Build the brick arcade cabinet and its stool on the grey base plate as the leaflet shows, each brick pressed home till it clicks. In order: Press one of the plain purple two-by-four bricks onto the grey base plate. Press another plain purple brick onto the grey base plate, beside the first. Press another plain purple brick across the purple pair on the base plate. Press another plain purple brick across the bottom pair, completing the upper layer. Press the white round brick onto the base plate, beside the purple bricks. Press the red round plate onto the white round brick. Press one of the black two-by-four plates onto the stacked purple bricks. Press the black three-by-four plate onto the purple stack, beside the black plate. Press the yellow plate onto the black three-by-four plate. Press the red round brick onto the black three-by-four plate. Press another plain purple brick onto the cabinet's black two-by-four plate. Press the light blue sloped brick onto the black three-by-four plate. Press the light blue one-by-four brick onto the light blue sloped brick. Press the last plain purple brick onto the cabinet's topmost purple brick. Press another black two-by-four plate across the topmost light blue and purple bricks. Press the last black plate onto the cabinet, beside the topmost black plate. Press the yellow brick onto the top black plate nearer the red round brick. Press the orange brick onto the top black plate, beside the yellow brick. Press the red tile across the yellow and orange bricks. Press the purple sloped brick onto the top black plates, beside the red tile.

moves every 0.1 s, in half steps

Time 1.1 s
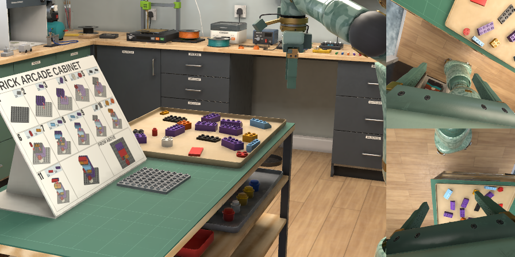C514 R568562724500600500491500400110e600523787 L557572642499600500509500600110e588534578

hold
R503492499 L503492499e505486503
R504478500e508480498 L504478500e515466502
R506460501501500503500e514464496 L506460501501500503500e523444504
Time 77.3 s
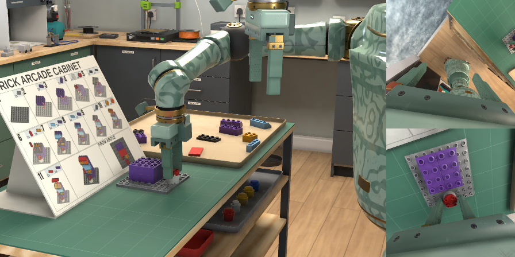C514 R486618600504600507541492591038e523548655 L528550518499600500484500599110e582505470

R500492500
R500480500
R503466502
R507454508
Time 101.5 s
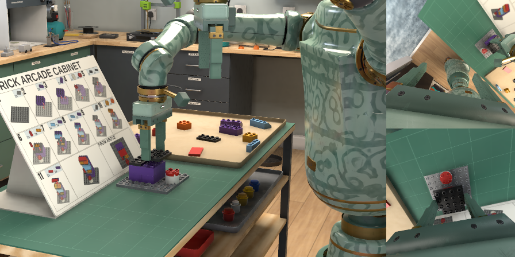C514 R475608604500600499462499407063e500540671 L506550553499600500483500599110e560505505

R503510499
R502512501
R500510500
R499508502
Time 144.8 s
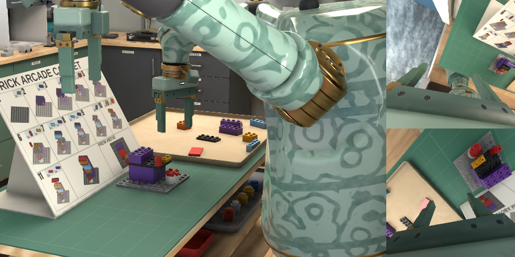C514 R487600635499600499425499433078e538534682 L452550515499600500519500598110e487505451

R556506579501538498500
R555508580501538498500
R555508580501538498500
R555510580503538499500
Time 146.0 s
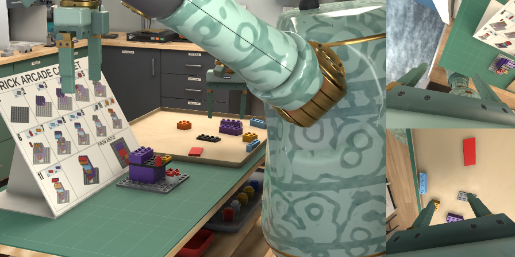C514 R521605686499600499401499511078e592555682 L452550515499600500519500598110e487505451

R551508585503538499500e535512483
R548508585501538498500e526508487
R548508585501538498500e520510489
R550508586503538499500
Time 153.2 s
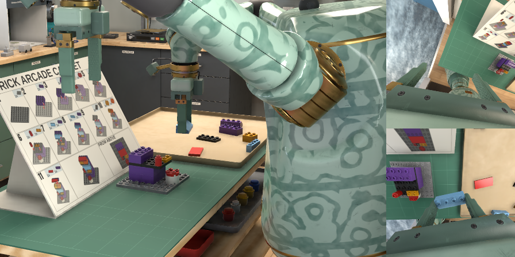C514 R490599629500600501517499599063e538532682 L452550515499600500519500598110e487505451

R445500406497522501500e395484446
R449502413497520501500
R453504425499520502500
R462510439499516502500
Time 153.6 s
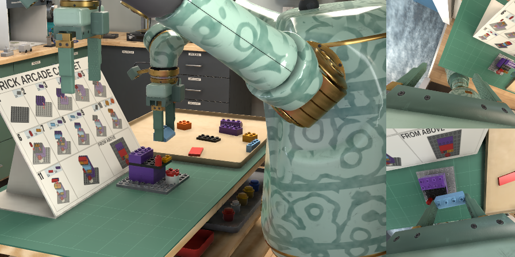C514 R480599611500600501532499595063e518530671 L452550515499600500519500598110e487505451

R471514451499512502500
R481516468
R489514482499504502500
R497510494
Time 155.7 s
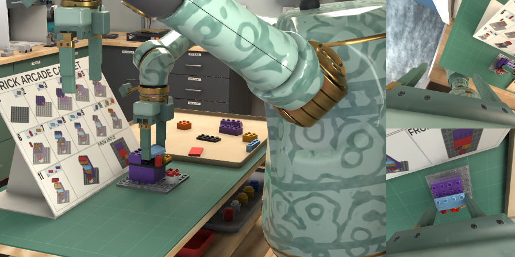C514 R475608604499600498538502592063e511536666 L453550515499600500519500598110e487505451

R503500499
R503486499
R501484498
hold
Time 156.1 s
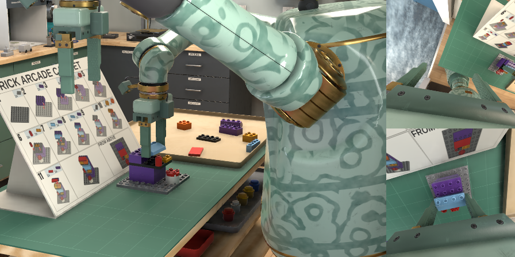C514 R475606604500600500538501592063e510535665 L452550515499600500519500598110e487505451

hold
hold
hold
hold
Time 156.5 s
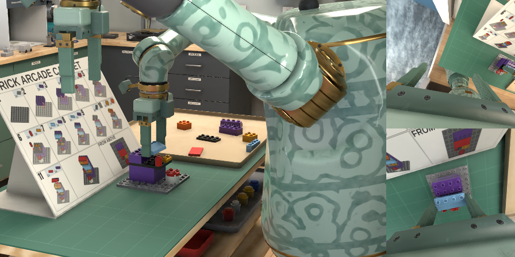C514 R475606604500600500538501592063e510535665 L452550515499600500519500598110e487505451

R502502501508498514500
R499506502515498527500
R499506502518500533500
R500504500517500531500
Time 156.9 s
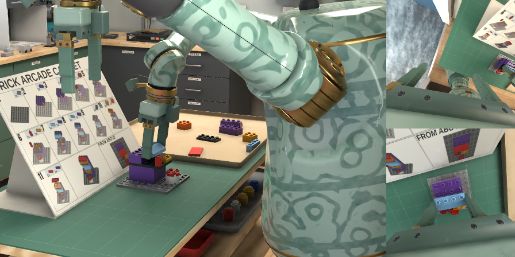C514 R475607604484598508538498593063e510533664 L453550515499600500519500598110e487505451

R501510498510498519500
R501516498e494500494
R500514500
R500508500
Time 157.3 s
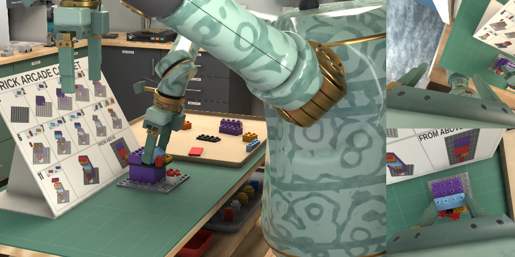C514 R475610604476596512537498593063e508533663 L452550515499600500519500598110e487505451

R500504500
R502504501
R502504501
hold
hold
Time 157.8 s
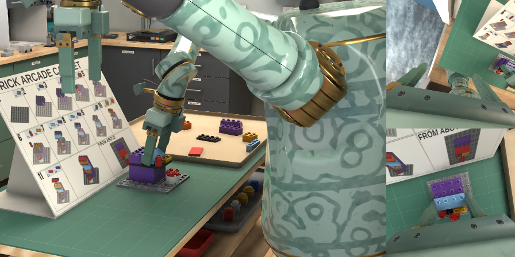C514 R474610604475596512537498593063e508534663 L453550515499600500519500598110e487505451

R502512501502500501500
R500520500
R502528501500500500500
R502534501
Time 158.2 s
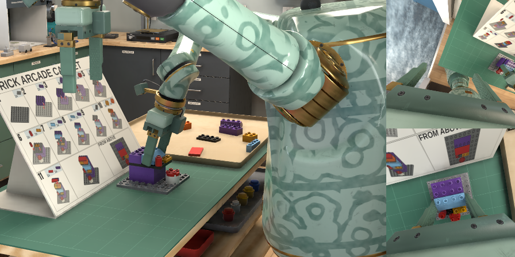C514 R474611604473595513537498593063e508534662 L453550515499600500519500598110e487505451

R502536501
R502532501
R502520501
R502506501
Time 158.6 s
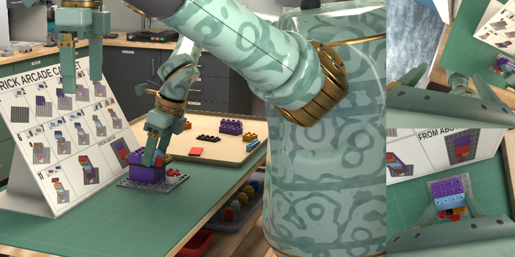C514 R474611604473595512537499593063e508534663 L453551515499600500519500598110e486505451

R502504501
hold
hold
hold
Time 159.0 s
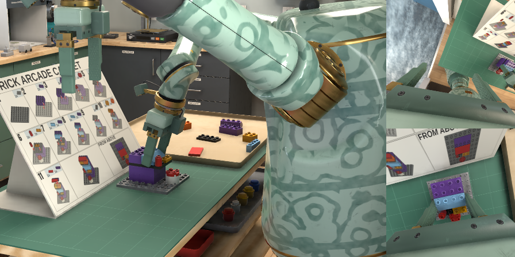C514 R474611604474596512537499593063e508534663 L453550515499600500519500598110e487505451

R501502498501500498500
R501500498500500500510
R500500500500500500507
hold
hold
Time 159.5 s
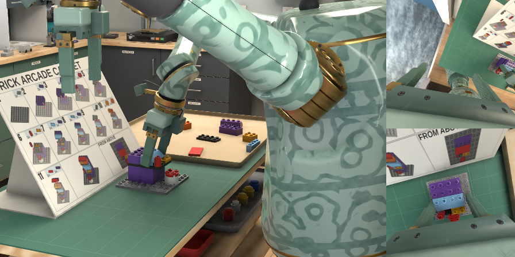C514 R474611604474596512538499593070e508534663 L453550515499600500519500598110e487505451

hold
R502496501
R502492501
R501492498
R501496498
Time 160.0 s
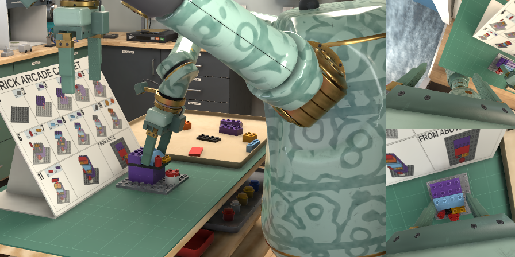C514 R474610604474596512538499593070e508534663 L453550515499600500519500598110e487505451

hold
R502500501500500500460
R502500501500500500460
R500500500500500500490
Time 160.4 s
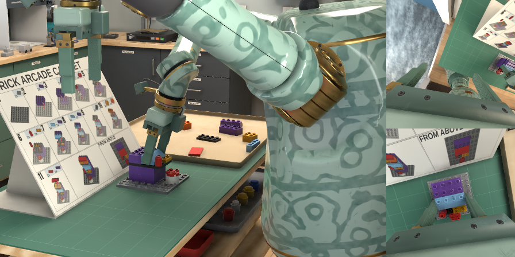C514 R474610604474596512538499593063e508534663 L453550515499600500519500598110e487505451

R500500500500500500490
R500500500500500500490
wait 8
R500508500501500498500
R500516500
R500524500
R500532500
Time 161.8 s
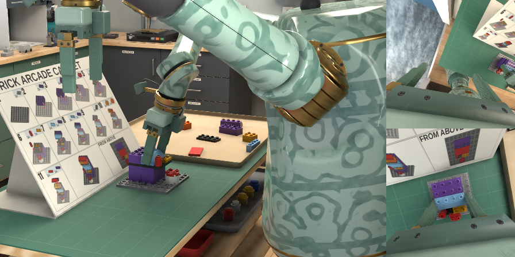C514 R474610604474595513538497593063e508534662 L453550515499600500519500598110e487505451

R500532500
R500528500
R500516500
R502504501
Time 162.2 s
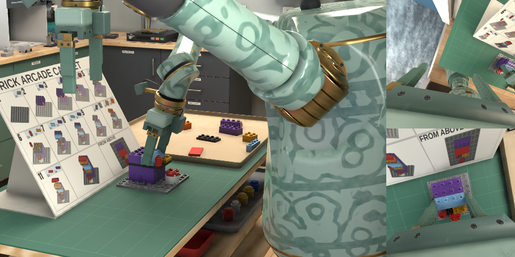C514 R474610604473595513538498593063e508534662 L453551515499600500519500598110e486505451

R500502500
R500502500499500497500
hold
hold
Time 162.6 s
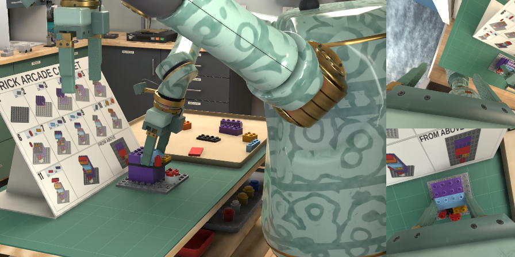C514 R474610604474596513538498593063e508534662 L453550515499600500519500598110e487505451

R502502501499500497510
R502502501499500497507
hold
hold
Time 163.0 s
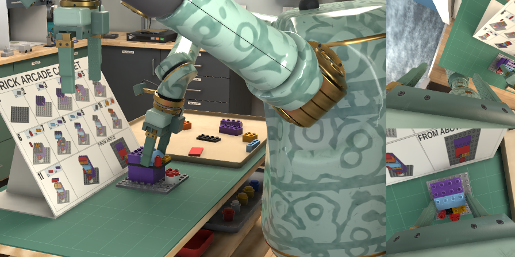C514 R474611604475596513538498593070e508534663 L452550515499600500519500598110e487505451

R501496498
R500486500
R502474501
R507460508
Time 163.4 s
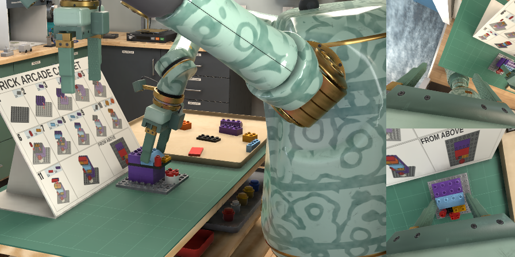C514 R474608604475596513538498593070e509533663 L452550515499600500519500598110e487505451

R515452518
R533460542498500496500
R551476568497502494503e580488562
R561490582496504491500e596500567
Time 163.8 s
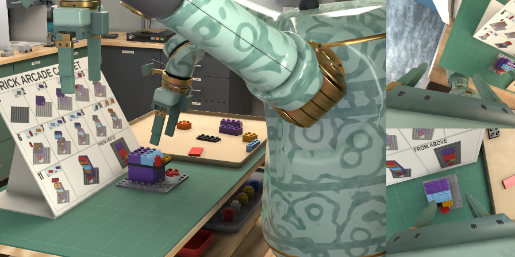C514 R481600613477597511538498592073e520529672 L452550515499600500519500598110e487505451

R563496583496502491500e605514565
R561500582496502491500e615522557 Le499498502
R564506581496504491500e619530546
R564512581496504491500
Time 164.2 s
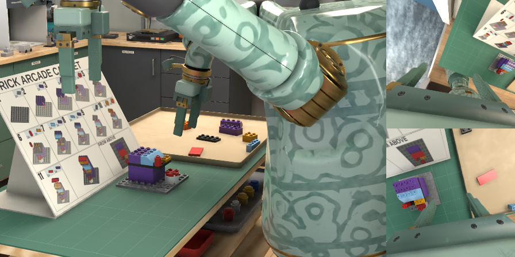C514 R494600630483598508540499592073e545533684 L453551515499600500519500598110e487505451

R564516581496502491500
R564518581496502491500
R562518580498502492500
R568520578499502490500
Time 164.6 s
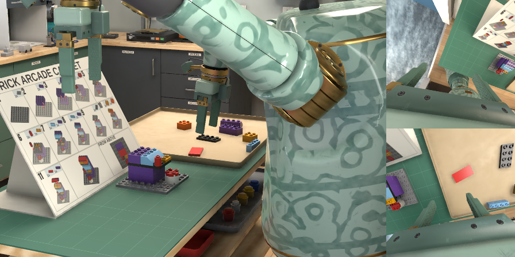C514 R507603647488599504541501591073e572546687 L453550515499600500519500598110e487505451

R569520577499504490500
R575520571497504489500
R578518566497502489500
R576520556498502492500
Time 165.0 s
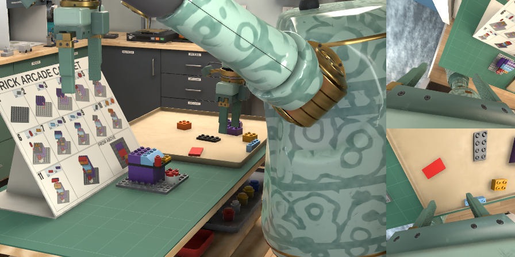C514 R523607662495600501542501591073e595556680 L453550515499600500519500598110e487505451

R570522547500502493500
R559522538500502493500
R546522529500502493500
R528520519
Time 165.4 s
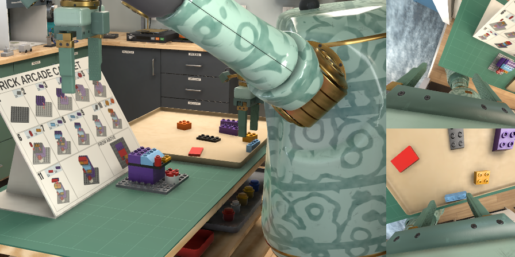C514 R535612670499600500544500590073e608557673 L453550515499600500519500598110e487505451

R516516509
R507510504
hold
hold
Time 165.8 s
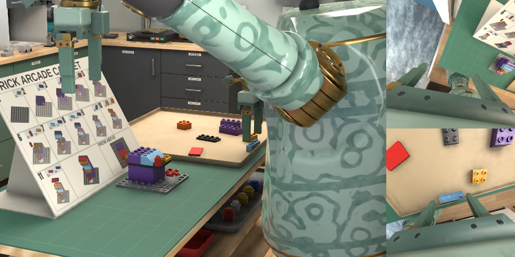C514 R537615672500600500544500590073e609557672 L453550515499600500519500598110e487505451

hold
R502508501
R501516503498502499500
R501522503e496510500
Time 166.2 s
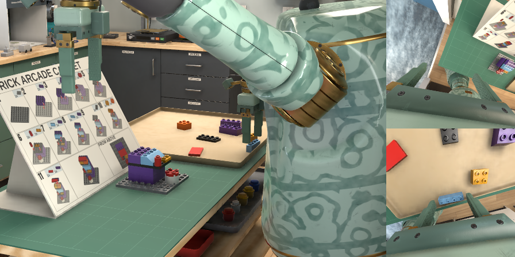C514 R537617672501600499545500589073e609557672 L453550515499600500519500598110e487505451

R500526500e498510499
R501522498e498506499
R501516498e498506499
R500510500
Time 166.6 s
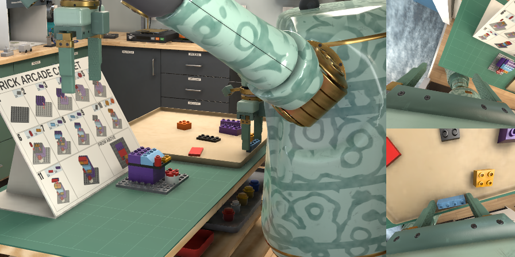C514 R537621672501600499545500589073e609559672 L453550515499600500519500598110e487505451

hold
hold
R500500500500500500460
R500500500500500500460
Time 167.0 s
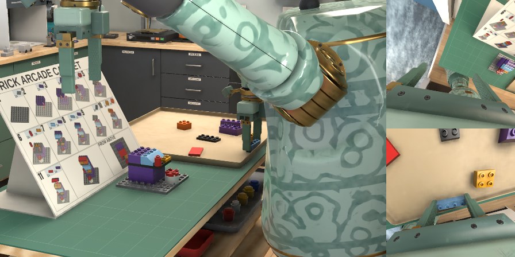C514 R537622672501600499545500589063e609559672 L453550515499600500519500598110e487505451

R500500500500500500460
R500500500500500500490
R500498500500500500490
R500490500500500500490
R503478499
R503464499
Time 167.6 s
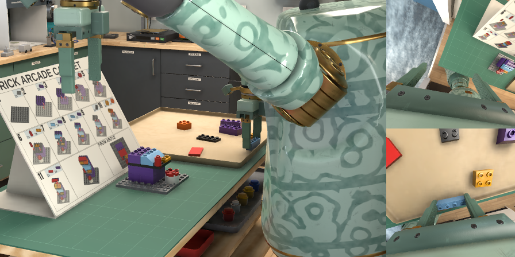C514 R537620672501600499545500589063e609559672 L452550515499600500519500598110e487505451

R500454500
R498468499
hold
hold
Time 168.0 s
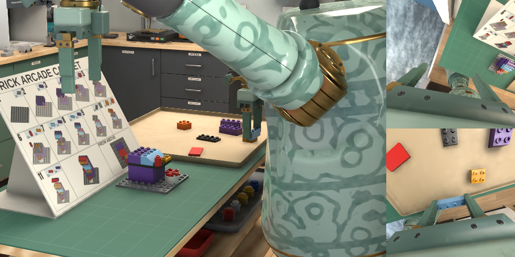C514 R537613672501600499545500589063e609557672 L453550515499600500519500598110e487505451

hold
R494488494
R484478488
R468474479500498500500e462502522
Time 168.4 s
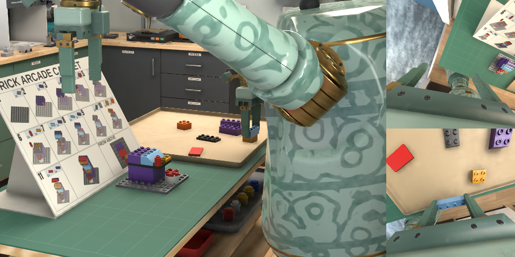C514 R535611671501600499545500590063e607556674 L453550515499600500519500598110e487505451

R452474468
R435476453500498500500
R423476442500498500500
R419478432500496500500
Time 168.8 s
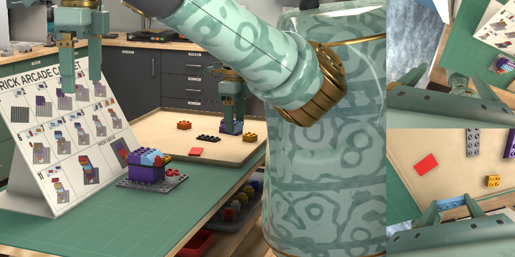C514 R522606662501600500543499590063e591553682 L453550515499600500519500598110e487505451

R422480427
R427480423497498501500
R430478421497498501500
R430480418499496502500
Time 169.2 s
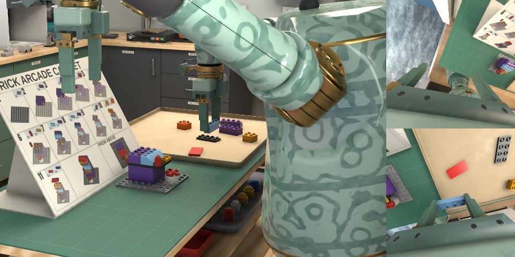C514 R506602646502600500541499591063e564542687 L453550515499600500519500598110e487505451

R430482418e374448483
R430484418497498501500e381454471
R430486418497498501500e385464459
R430494418
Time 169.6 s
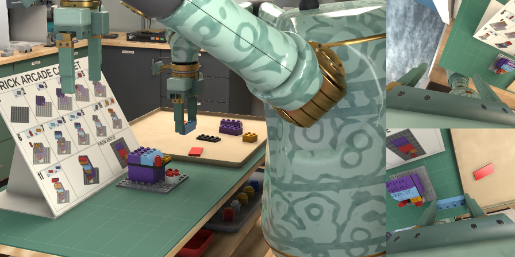C514 R491598628502600500539499592063e537532682 L452550515499600500519500598110e487505451

R430498418499496502500
R434502423
R441504429
R454508444496498502500
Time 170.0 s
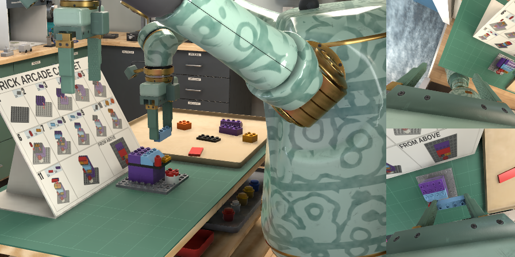C514 R477599612503600501538498593063e517530670 L452551515499600500519500598110e487505451

R464512458
R477516473499498502500
R486514485
R494508494
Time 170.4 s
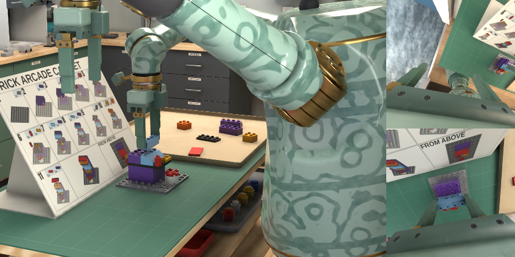C514 R472602605502600500536499593063e510532664 L452550515499600500519500598110e487505451

hold
hold
hold
hold
R503504499
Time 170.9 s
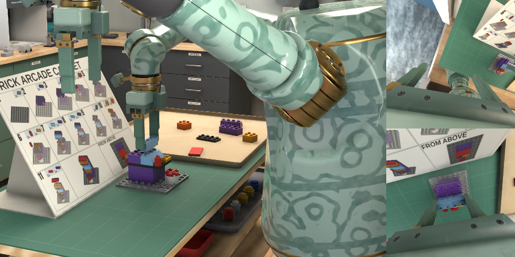C514 R471602605502600500536500593063e510533664 L452550515499600500519500598110e487505451

R503506499
R503508499
R501506498
R500506500
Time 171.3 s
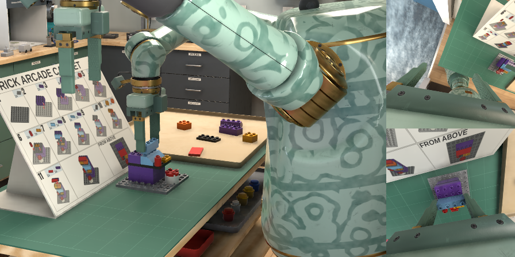C514 R472604605502600500537500593063e510533664 L452550515499600500519500598110e487505451

R500504500
R502504501
hold
hold
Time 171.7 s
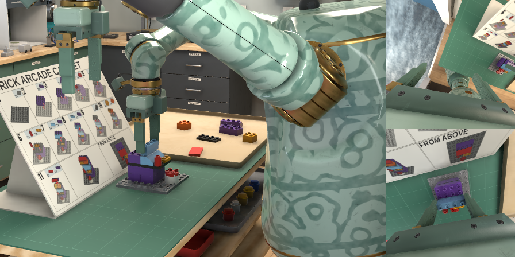C514 R471604605501600500537500593063e510534664 L453550515499600500519500598110e487505451

R502508501
R502512501501500503500
R502516501
R502518501
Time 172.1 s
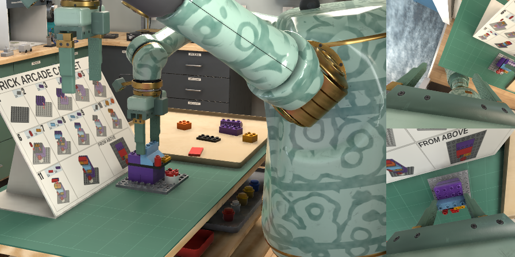C514 R471605605500600500537500593063e510534664 L453550515499600500519500598110e487505451

R502518501
R502516501
R502510501
R502502501
hold
